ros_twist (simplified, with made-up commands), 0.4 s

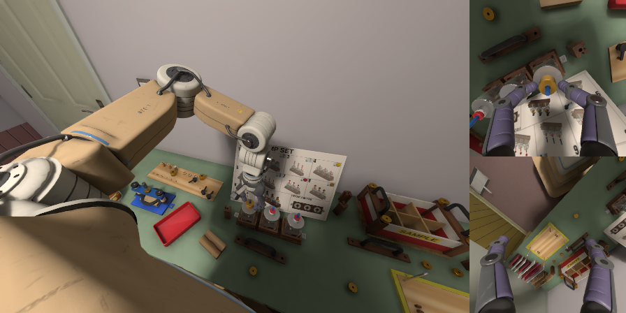R 283 -315 356, 0 0 -100, 50 87 0, 126, tips 0 -74 146, 0 74 147. L 367 195 121, 1 0 -100, 9 100 0, 34, tips 0 26 146, 0 -25 146. Base. Head 38 42. Camera 90 50 626, 59 45 -67, 61 -79 0

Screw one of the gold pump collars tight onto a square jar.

right_twist: {linear: {x: 0.000, y: 0.000, z: 0.000}, angular: {x: 0.00, y: 0.00, z: 0.00}}
right_gripper: {position: 0.126}
right_thumb: {thumb_x: 0.000, thumb_y: 0.000, thumb_z: 0.000}
right_index: {index_x: 0.000, index_y: 0.000, index_z: 0.000}
left_twist: {linear: {x: -0.001, y: -0.001, z: 0.001}, angular: {x: 0.00, y: 0.00, z: 2.08}}
left_gripper: {position: 0.034}
left_thumb: {thumb_x: 0.000, thumb_y: 0.000, thumb_z: 0.000}
left_index: {index_x: 0.000, index_y: 0.000, index_z: 0.000}
cmd_vel: {linear: {x: 0.000, y: 0.000}, angular: {z: 0.000}}
head: {pan: 0.00, tilt: 0.00}
